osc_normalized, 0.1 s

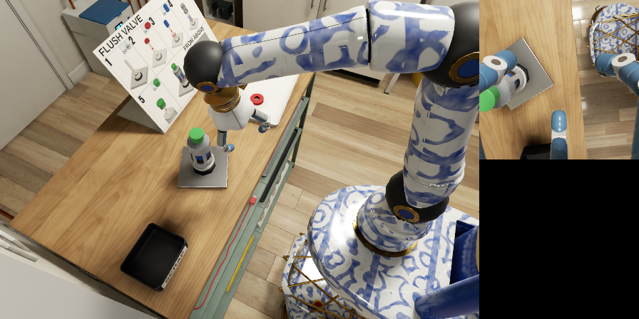R 448 14 219, -3 -33 -94, -79 58 -18, 81, tips 0 -53 147, 40 23 147, -40 23 147. Base. Camera 248 400 761, 26 -48 -84, -90 -44 -3

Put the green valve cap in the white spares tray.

[0.132, 0.050, 0.004, 0.102, -0.007, -0.047, -0.02, 0.000, 0.017, 0.000, -0.006, -0.006, 0.000, 0.006, -0.006, 0.000, 0.000, 0.000, 0.000]
